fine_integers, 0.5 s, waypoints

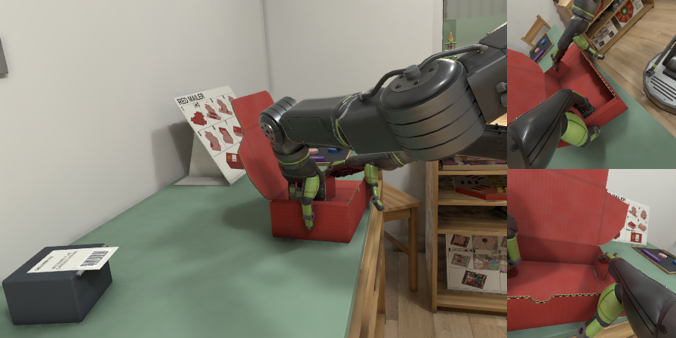R 470 -142 801, 41 26 -88, 84 -48 24, 96, tips 15 -37 105, 21 130 107, 4 131 108, -13 131 105, -31 124 85. L 512 43 817, 2 16 -99, 9 98 17, 8, tips 16 -33 123, 22 -56 122, 6 -55 121, -10 -46 59, -22 -42 51. Base. Camera 327 802 1132, 35 -90 -25, -94 -34 -10
47022,-14168,80114,-25805,-15916,-7799,9600,1490,-3726,10470,2091,12988,10701,357,13074,10786,-1297,13121,10495,-3055,12409,8460,51184,4265,81655,1483,31147,2592,830,1612,-3256,12322,2229,-5624,12234,560,-5548,12125,-1040,-4581,5878,-2190,-4178,5096,0,0,0

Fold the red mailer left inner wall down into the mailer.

46874,-14064,79649,-25684,-15656,-7747,9600,1522,-3818,10370,999,13845,9771,1258,10574,11587,-1293,13133,10487,-3064,12472,8406,51112,4630,80306,1245,31265,2891,0,1805,-5956,11223,2231,-5293,12092,604,-5214,11918,-1027,-4424,5806,-2165,-4180,5118,3,-6,-2
